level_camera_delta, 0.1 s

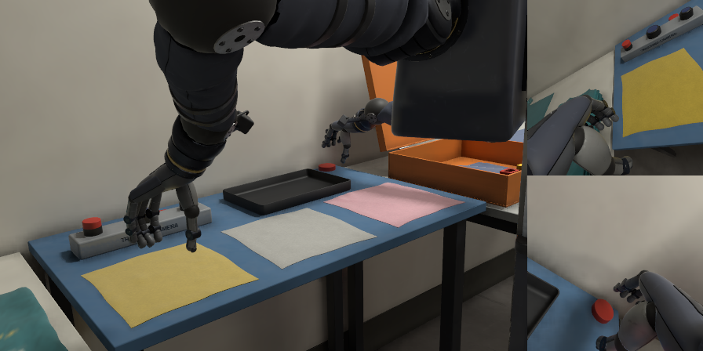R 199 370 1587, -20 92 33, -48 -39 79, 75, tips 15 5 124, 21 96 127, 4 93 125, -12 89 121, -26 83 111. L -156 298 752, 0 100 0, 85 0 -53, 57, tips 15 -10 124, 21 -83 126, 4 -83 125, -13 -83 122, -28 -85 109. Base. Camera 441, -1 26 96, 100 6 0

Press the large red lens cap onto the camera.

R494507516506502504496t500505500i500508498m500495500r500494500l499503498 L500500500500500500499i500500500m500500500r500500500l500500500 B500500500
